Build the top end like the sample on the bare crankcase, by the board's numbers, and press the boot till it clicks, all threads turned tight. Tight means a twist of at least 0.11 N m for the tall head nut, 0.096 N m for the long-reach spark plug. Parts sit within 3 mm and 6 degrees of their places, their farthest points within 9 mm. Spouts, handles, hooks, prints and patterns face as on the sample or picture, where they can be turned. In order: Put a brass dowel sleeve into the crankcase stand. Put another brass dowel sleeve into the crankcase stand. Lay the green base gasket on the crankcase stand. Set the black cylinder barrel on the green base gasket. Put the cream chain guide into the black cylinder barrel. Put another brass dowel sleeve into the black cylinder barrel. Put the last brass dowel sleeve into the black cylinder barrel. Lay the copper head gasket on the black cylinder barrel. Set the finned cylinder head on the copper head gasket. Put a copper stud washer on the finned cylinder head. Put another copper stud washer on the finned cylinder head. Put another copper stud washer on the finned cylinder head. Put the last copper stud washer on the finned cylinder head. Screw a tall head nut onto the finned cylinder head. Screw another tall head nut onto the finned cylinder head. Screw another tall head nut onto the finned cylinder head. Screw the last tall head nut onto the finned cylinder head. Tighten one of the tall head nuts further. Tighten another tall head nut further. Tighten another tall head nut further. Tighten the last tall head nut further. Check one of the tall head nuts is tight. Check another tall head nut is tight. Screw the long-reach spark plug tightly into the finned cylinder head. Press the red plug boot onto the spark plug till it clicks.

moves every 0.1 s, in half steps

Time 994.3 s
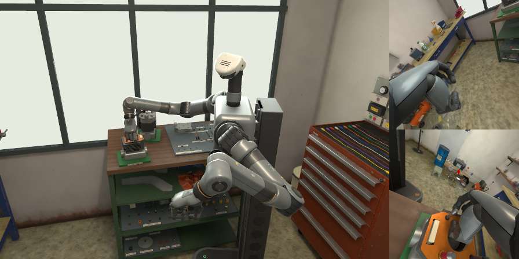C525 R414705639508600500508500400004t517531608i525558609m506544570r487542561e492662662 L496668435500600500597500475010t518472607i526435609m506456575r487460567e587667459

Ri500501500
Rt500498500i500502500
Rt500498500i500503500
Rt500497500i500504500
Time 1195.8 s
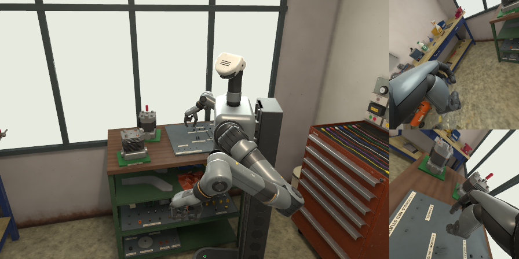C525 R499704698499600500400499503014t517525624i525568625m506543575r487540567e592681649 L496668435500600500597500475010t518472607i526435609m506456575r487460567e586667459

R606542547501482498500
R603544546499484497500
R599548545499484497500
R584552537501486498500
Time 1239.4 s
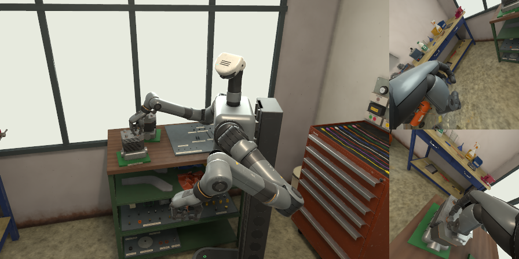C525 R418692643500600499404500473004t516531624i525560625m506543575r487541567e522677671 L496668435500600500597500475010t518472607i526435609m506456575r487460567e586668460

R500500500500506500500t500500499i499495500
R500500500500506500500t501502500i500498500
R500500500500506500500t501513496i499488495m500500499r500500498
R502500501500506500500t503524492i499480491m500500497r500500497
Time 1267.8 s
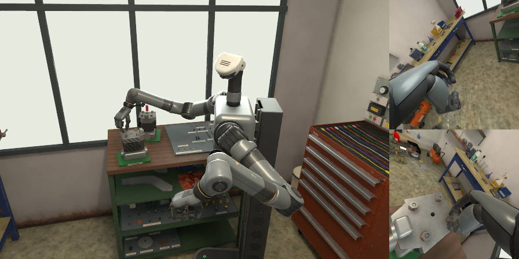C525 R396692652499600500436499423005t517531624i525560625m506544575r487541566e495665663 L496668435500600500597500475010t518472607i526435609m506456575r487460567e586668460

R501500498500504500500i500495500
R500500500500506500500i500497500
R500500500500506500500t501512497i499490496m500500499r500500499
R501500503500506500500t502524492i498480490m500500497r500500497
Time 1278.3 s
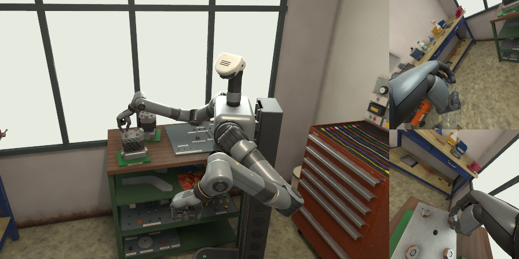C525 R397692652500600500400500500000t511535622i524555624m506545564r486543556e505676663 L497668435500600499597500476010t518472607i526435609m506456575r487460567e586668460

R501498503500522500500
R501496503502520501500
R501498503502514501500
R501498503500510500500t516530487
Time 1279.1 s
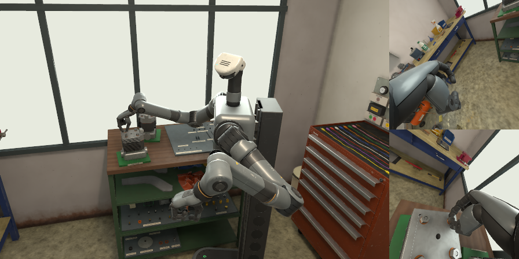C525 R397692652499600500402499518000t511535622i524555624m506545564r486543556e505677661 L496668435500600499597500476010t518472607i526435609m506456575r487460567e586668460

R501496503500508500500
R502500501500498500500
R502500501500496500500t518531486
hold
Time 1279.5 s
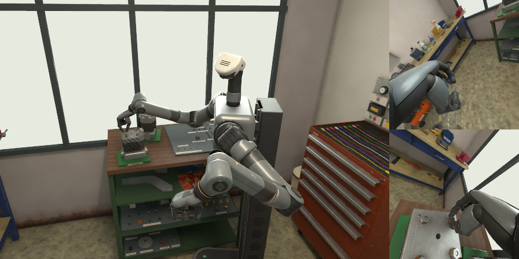C525 R397692652499600500402499518000t512534622i524555624m506545564r486543556e505677661 L496668435500600499597500475010t518472607i526435609m506456575r487460567e586668460

hold
hold
hold
R500500500500510500500
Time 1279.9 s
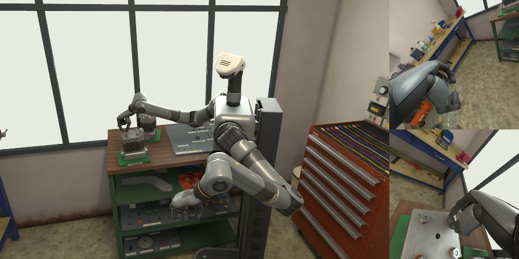C525 R397692652499600500402499519000t514534623i524556624m506545564r486543556e505677661 L496668435500600499597500475010t518472607i526435609m506456575r487460567e586668460

R500500500500518500500
R503500499500522500500t516531485i498470483
R501500498500520500500
R501500498500514500500
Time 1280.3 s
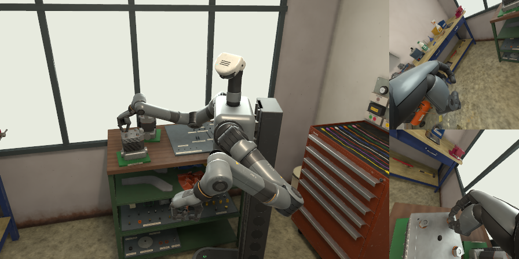C525 R397692652499600500405499530000t514534623i524556624m506545564r486543556e504678660 L496668435500600499597500475010t518472607i526435609m506456575r487460567e586668460

hold
Rt517531485i498470483
hold
hold
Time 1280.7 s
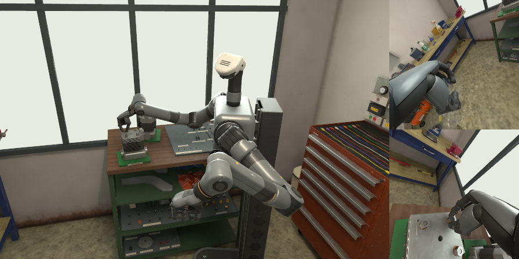C525 R397692652499600500406499534000t514534623i524556625m506545564r486543556e504678660 L496668435500600499597500475010t518472607i526435609m506456575r487460567e586668460

R501500498500510500500
R501500498500520500500
R501500498501524498500
R501500498501524498500
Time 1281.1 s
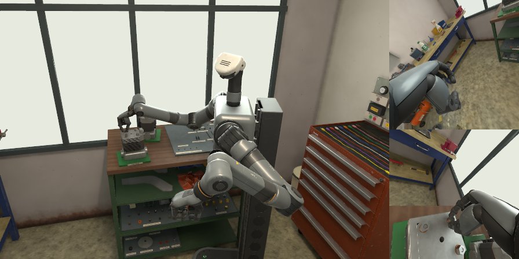C525 R397692652499600500410499544000t514534623i524556625m506545564r486543556e503679658 L497668435500600499597500475010t518472607i526435609m506456575r487460567e586668460

R501500498502516501500t517532484i498470482
hold
R501500498500502500500
hold
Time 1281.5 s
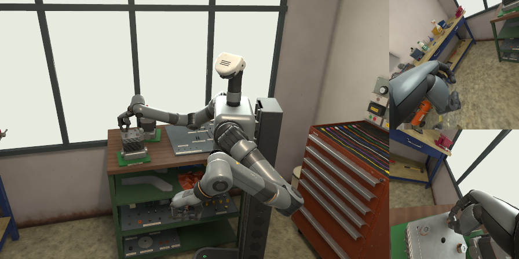C525 R397692653499600500413499549000t515534623i524556624m506545564r486543556e502679657 L497668435500600499597500476010t518472607i526435609m506456575r487460567e586668460

hold
hold
hold
hold
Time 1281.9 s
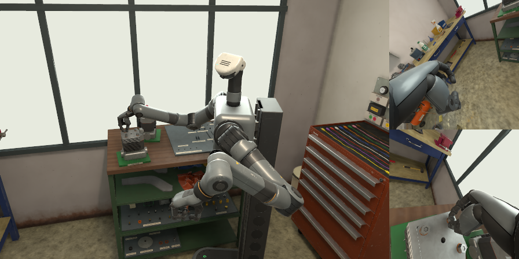C525 R397692653499600500413499549001t515534623i524556625m506545564r486543556e502679657 L497668435500600499597500476010t518472607i526435609m506456575r487460567e586668460

hold
hold
R499500497500488500500
R499500497500474500500
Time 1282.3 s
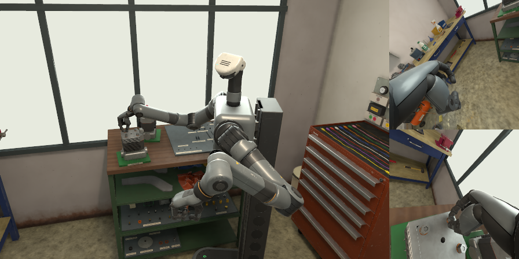C525 R397692653499600500412499548001t516533623i524556625m506545564r486543556e503679658 L497668435500600499597500476010t518472607i526435609m506456575r487460567e586668460

R499500497500468500500t516532484i498469482
R499500497500470500500
R499500497500482500500
hold
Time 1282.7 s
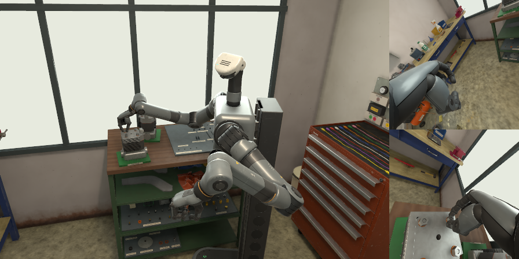C525 R397692653499600500404499528002t520533623i524557625m506545564r486543556e505678660 L497668435500600499597500475010t518472607i526435609m506456575r487460567e586668460

Rt511532485i498469482
hold
R501500498500500500500
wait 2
R499500497
Rt509528488i498473486
Rt504512496i499488495
R498500495t500499500i500501500
Ri500501500
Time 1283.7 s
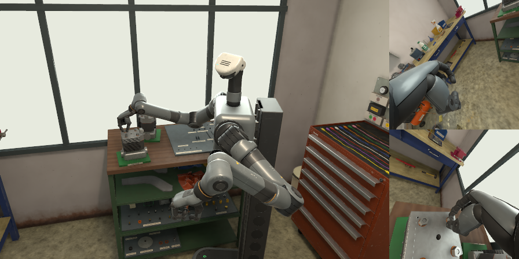C525 R397692653499600500404499527003t519531623i524557625m506545564r486543556e505678660 L497668435500600499597500476010t518472607i526435609m506456575r487460567e586668460

Rt501499500i500502500
Rt502499500i500502500
R499500497t502496500i501505500m500500501
Rt500494500i501507500m500499505r500499505
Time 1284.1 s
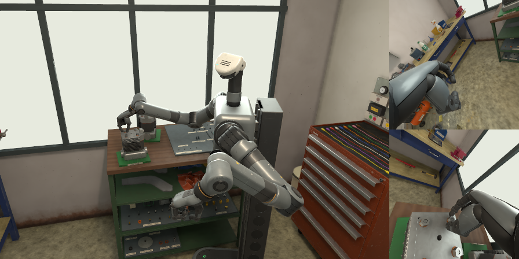C525 R397692652499600500404499527008t520528624i525561625m506545564r486543556e504678660 L497668435500600499597500476010t518472607i526435609m506456575r487460567e586668460

Rt498495500m500498507r500497506
Rt497497500m500499508r500498507
R501500503t497499500m500500506r500499505
Rt497500500r500500504
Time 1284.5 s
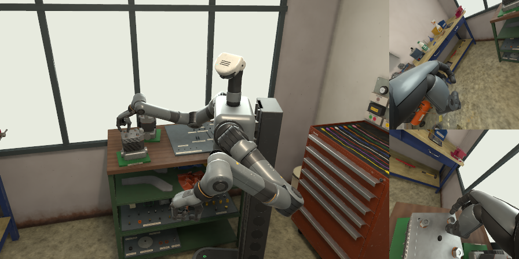C525 R397692652499600500404499527014t518524624i525566625m506543573r487540564e504678660 L497668435500600499597500476010t518472607i526435609m506456575r487460567e587668460

Rt498501500m500500502
hold
Rm500500501
Rt500501500
R500500500
R500498500t501501500
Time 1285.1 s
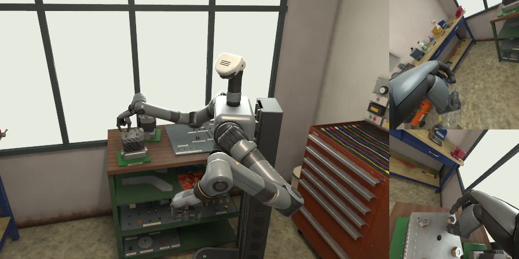C525 R397692652499600500404499527013t516525624i525566625m506544575r487540566e504678660 L497668435500600499597500476010t518472607i526435609m506456575r487460567e586668460

R500494500
R500488500
R500482500
R503476497501496498500
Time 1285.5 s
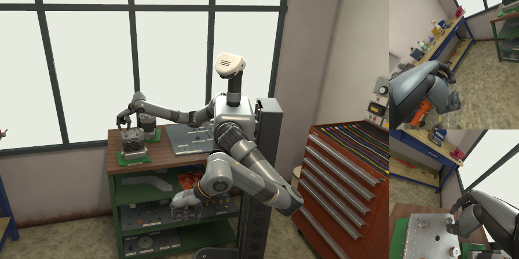C525 R397689652499600500404499527013t517526624i525566625m506544575r487540566e504677660 L496668435500600499597500476010t518472607i526435609m506456575r487460567e586668460

R506468496501488498500
R520462490502478501500
R536462483502468501500
R548472476503464499500
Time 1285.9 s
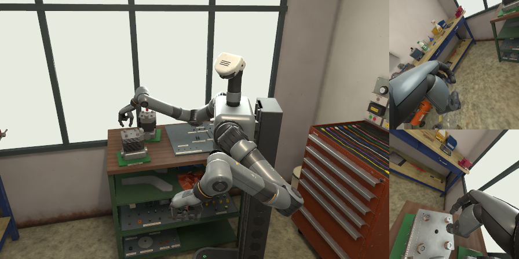C525 R403682649499600502400498508013t517526624i525566625m506544575r487540566e505676663 L496668435500600499597500476010t518472607i526435609m506456575r487460567e586668460

R553482474504462499500
R554496472504462499500
R551508473503462499500
R544528477502462501500
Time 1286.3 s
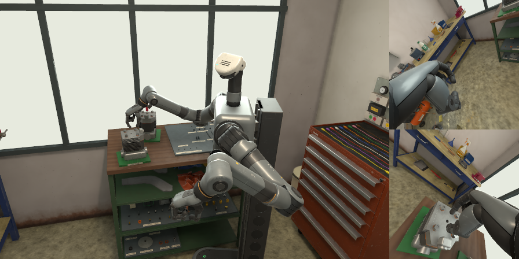C525 R414682644497600505402498480013t517526624i525566625m506544575r487540566e513678667 L497668435500600499597500476010t518472607i526435609m506456575r487460567e586668460

R533544484504462501500
R520544492502472501500
R508534496500484500500
R501522498
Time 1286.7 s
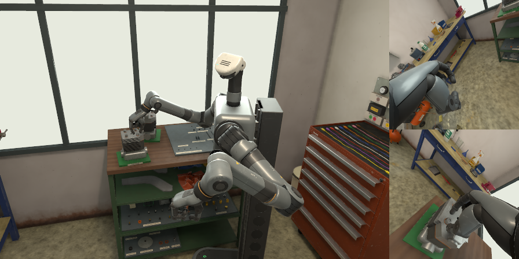C525 R418690642495600505407498463013t517526624i525566625m506544575r487540566e520680668 L497668435500600499597500475010t518472607i526435609m506456575r487460567e586668460

R498510499500498500500
R500504500
hold
hold
hold
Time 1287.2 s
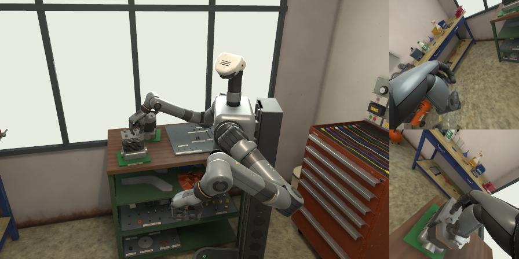C525 R418691642495600505407498463013t517526624i525566625m506544575r487540566e521681668 L497668435500600499597500476010t518472607i526435609m506456575r487460567e586668460

R500504500500488500500t500505500i500496500
R502506501501480498500i499495500
R502506501t500505500i500495500
R500502500500496500500t500505500i499495500
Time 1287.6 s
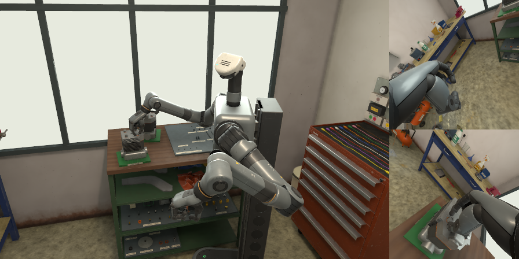C525 R418692642496600506411499454006t517530624i525561625m506544575r487540566e521680669 L497668435500600499597500476010t518472607i526435609m506456575r487460567e586668460

Rt500499500i499495500
R500500500500502500500t500499500i499494500
R500500500500504500500i499494500
R500502500500506500500t501508498i500493497
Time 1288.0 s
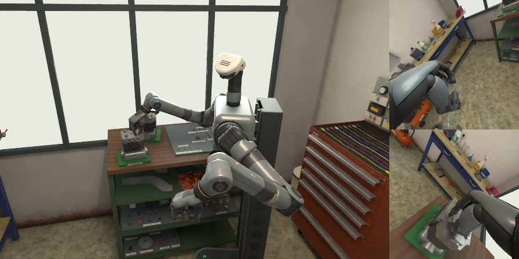C525 R418692642495600505410498456005t516529624i524557626m506544575r487540566e521680668 L496668435500600499597500476010t518472607i526435609m506456575r487460567e586668460

R500502500500506500500t502519495i499485493m500500497r500500498
R502500501500506500500t503526491i498479489r500500497
R502500501500506500500t503521493i499482492m500500497
R500500500500508500500t503516495i499485493m500500497r500500497
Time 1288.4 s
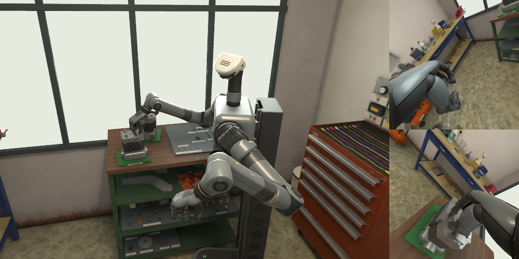C525 R418692642496600506408498460001t515532623i524556625m506544572r487540563e521681668 L497668435500600499597500476010t518472607i526435609m506456575r487460567e586668460

R499498502500512500500t504519494i498482492m500500497r500500497
R499498502500514500500t505517494i499484492m500500497
R499500502500514500500t504514496i499487495m500500497r500500497
R499498502500516500500t505514496m500500497
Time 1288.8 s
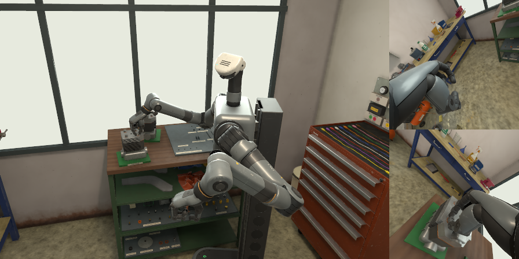C525 R418692642496600506405498470001t515532623i524556625m506544568r487540560e521682667 L497668435500600499597500476010t518472607i526435609m506456575r487460567e586668460

R500498500500518500500m500500497r500501497
R500500500502520501500i499487494m500500497
R499500502502520501500
R499498502500520500500m500501498r500501499
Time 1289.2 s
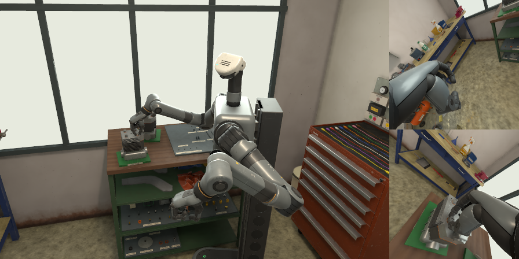C525 R418692642497600507401498484001t514532623i524556624m506544564r487541558e521683666 L497668435500600499597500476010t518472607i526435609m506456575r487460567e586668460

R500498500500522500500
R500498500499522502500r500501499
R499498502499520502500t507518494i499484493r500501499
R501498503500520500500t508521493i499482492
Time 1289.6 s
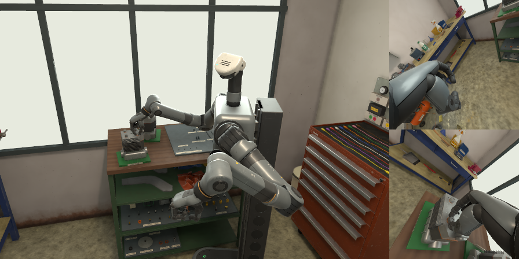C525 R418692642498600506400498500001t514532623i524556624m506545563r486543556e521684665 L497668435500600499597500476010t518472607i526435609m506456575r487460567e586668460

R501498503500522500500t508524491i498479490
R499498502500520500500t509527489i498476487
R499498502502512501500t510529487i498473485
Rt511531486i498472484
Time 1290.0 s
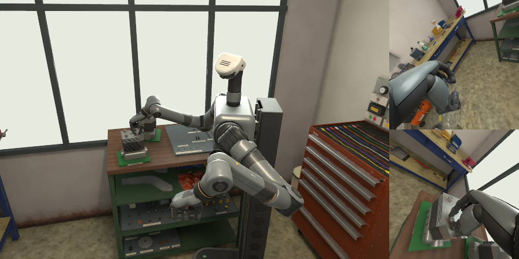C525 R418692642499600507401498511000t512533623i524555624m506545563r486543556e520685663 L497668435500600499597500476010t518472607i526435609m506456575r487460567e586668460

R501498503500502500500
Rt512530487i498473485
hold
hold
R499498502500508500500
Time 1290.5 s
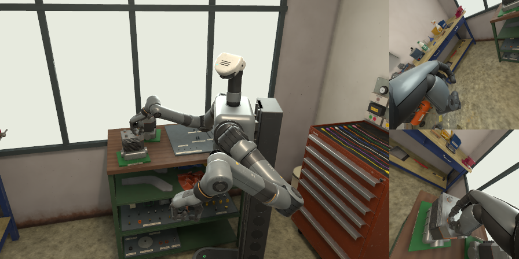C525 R418692642499600507401498511000t512534623i524555624m506545563r486543556e520685663 L496668435500600499597500476010t518472607i526435609m506456575r487460567e586668460

R500498500500518500500
R500498500500522500500t514531487
R500498500501520498500
R501498498501520498500
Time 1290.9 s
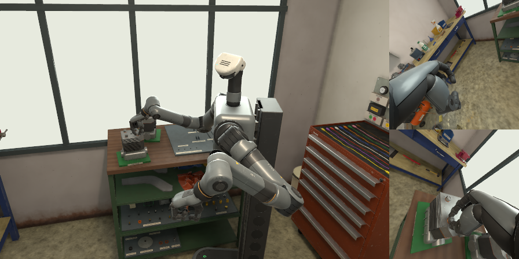C525 R418692642500600507403498525000t511534623i524555624m506545563r486543556e518686661 L496668435500600499597500476010t518472607i526435609m506456575r487460567e586668460

R501498498500522500500
R502498501500522500500
R502498501502520501500t515531486
R501498498502514501500
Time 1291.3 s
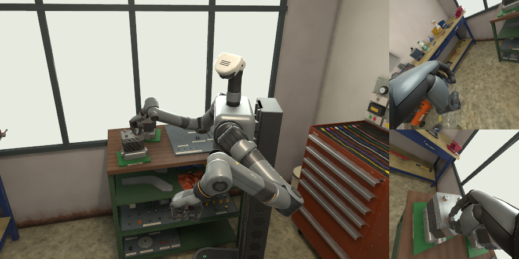C525 R418692642501600507408498539000t511534623i524555624m506545563r486543556e516687659 L496668435500600499597500475010t518472607i526435609m506456575r487460567e586668460

hold
hold
Rt516531486
hold
hold
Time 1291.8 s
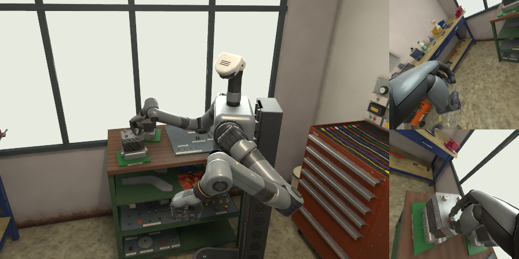C525 R418692642501600507409498541000t511534623i524555624m506545563r486543556e515687659 L496668435500600499597500475010t518472607i526435609m506456575r487460567e586668460

R502498501500510500500t517531485
R502498501500518500500
R501498498500522500500
R501498498500520500500
